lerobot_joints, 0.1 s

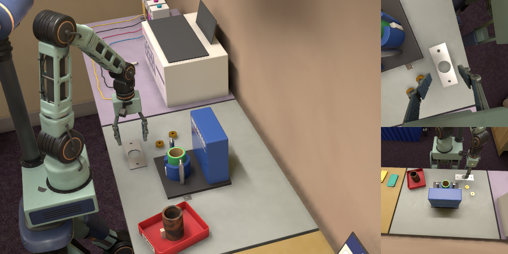R joints -36 6 3 137 -1 37 -46, 268 192 80, 0 -1 -100, -100 6 0, 81. Torso joints 331. Base. Camera 110 -1371 1279, 19 78 -60, 96 -27 -5
{"j1.pos": -36.4, "j2.pos": 6.2, "j3.pos": 3.1, "j4.pos": 137.1, "j5.pos": -1.3, "j6.pos": 37.4, "j7.pos": -45.9, "grip.pos": 59, "t1.pos": 331.2, "forward.pos": 0.0, "left.pos": 0.0, "turn_left.pos": 0.0}

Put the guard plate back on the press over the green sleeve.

{"j1.pos": -39.5, "j2.pos": 9.7, "j3.pos": -0.5, "j4.pos": 138.9, "j5.pos": -0.4, "j6.pos": 31.6, "j7.pos": -50.1, "grip.pos": 59, "t1.pos": 332.4, "forward.pos": 0.2, "left.pos": -0.1, "turn_left.pos": 0.0}
